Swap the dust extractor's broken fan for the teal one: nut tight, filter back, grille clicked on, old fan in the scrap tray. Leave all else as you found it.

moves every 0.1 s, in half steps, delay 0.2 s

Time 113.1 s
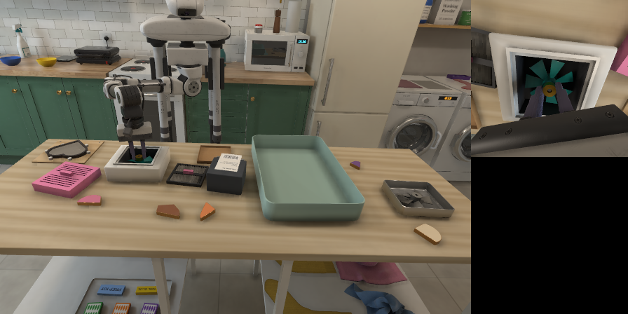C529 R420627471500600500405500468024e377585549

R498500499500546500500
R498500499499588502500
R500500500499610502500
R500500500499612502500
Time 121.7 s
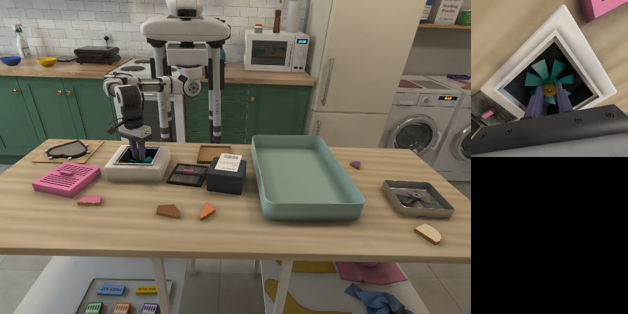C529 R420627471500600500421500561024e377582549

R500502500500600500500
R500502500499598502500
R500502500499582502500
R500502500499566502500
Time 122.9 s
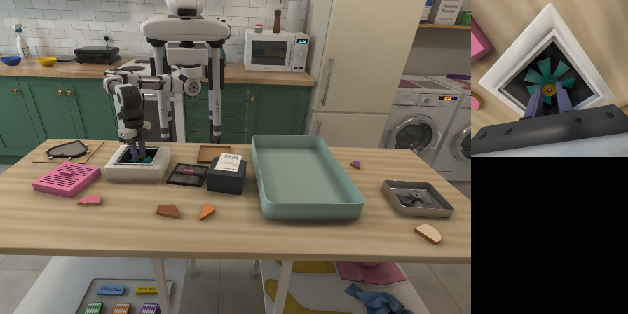C529 R420627471500600500548500588024e377578550

hold
R500500500500502500513
hold
hold
hold
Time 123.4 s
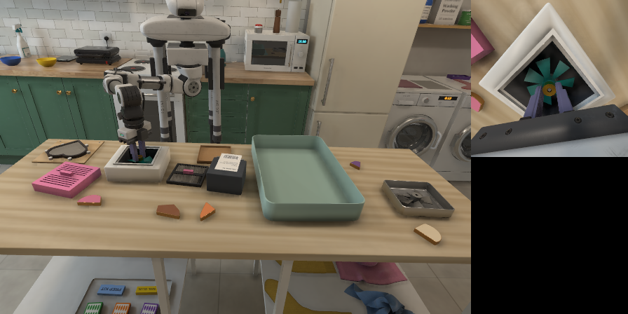C529 R420627471500600500549500587030e377578550

R500498500
R500484500
R500468500
R500458500
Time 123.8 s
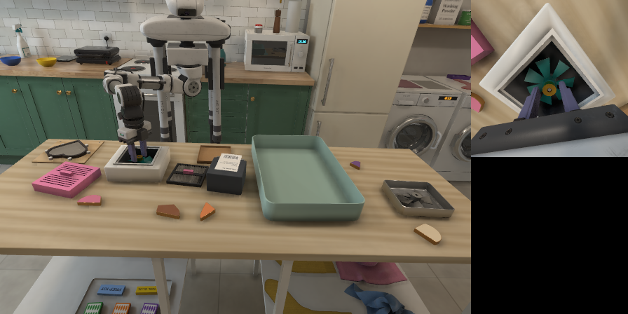C529 R420626471500600500549500587037e378577550

R504456501502494501517
R530454501505464513500
R558454501509430526500
R569466499506410533500
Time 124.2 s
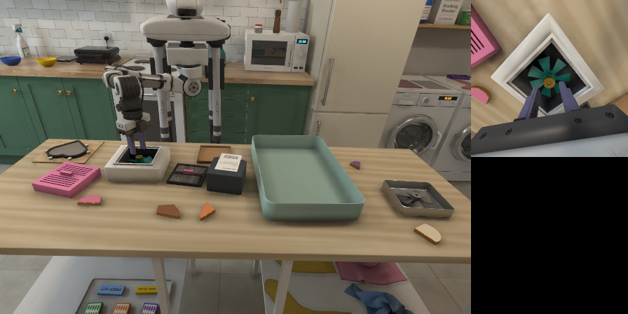C529 R422617471497600501541500591037e380572548

R567480497502404536500
R571490495497404537500
R581494492491404535500e535480478
R584498490486406531500e522488486
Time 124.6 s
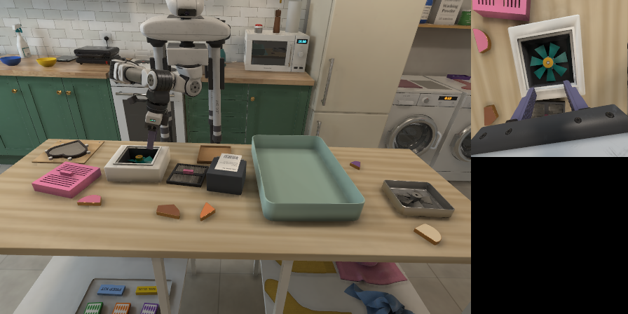C529 R436612471472596492474501597054e391564540

R584502487481406528500
R584510487474406524500
R583518489472408520500
R572528491475420512500
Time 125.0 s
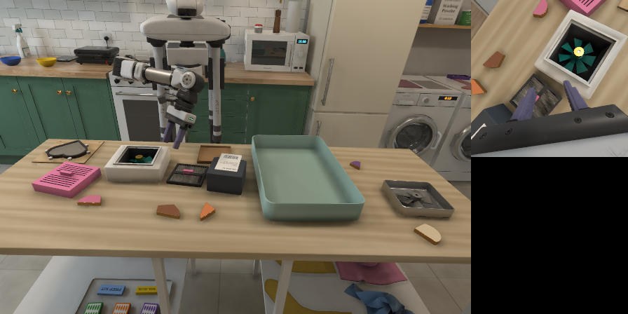C529 R454612468470585457419500558054e394562539

R555532494478438507500
R531524497486464503500
R511510498496486499500
R503502499
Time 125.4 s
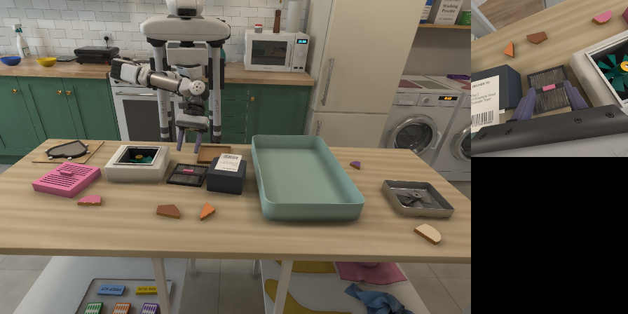C529 R466618467489575435401499516054e390565541

hold
R500500500500500500500
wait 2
R498526492
R496552481
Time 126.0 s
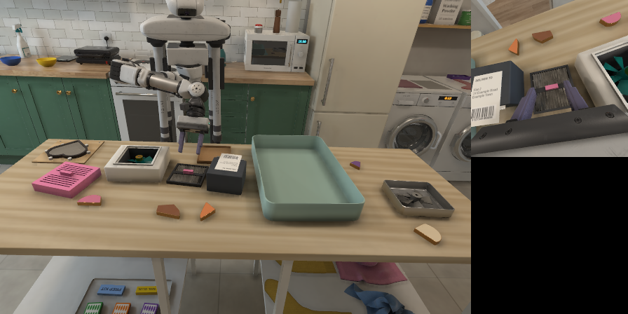C529 R466618467490575434401500515054e390566541

R497564476500498500500e501542484
R497560476
R498548482
R499534487
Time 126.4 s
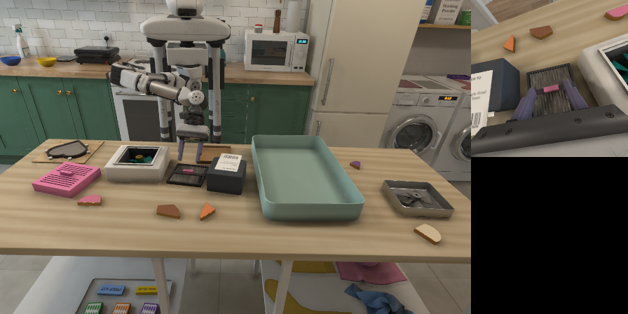C529 R466628463491575435401500514054e390573538

R499518494
hold
hold
R500500500500500500495
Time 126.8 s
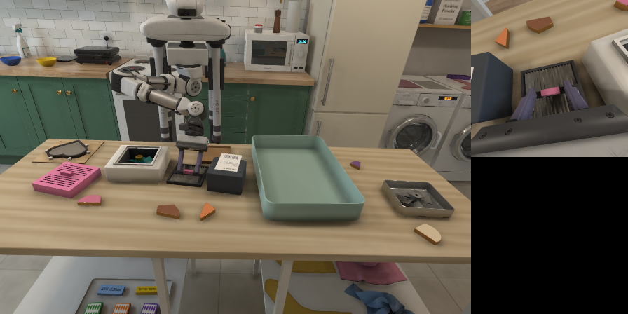C529 R466634461491575434401500514054e391575537

hold
hold
hold
R500500500500500500495
hold
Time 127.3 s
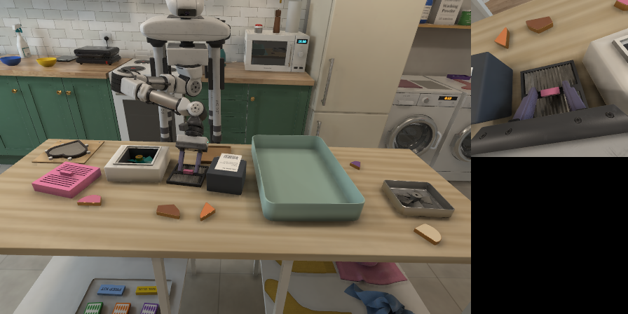C529 R466634461491575434401500514049e391575537

R500500500500500500495
hold
R500500500500500500495
hold
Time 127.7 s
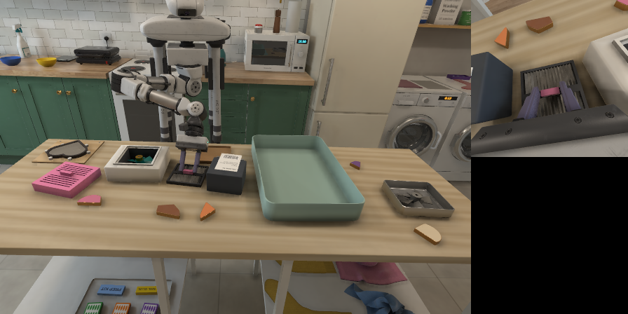C529 R466634461491575434401500514039e391575537

R500500500500500500495
hold
hold
hold
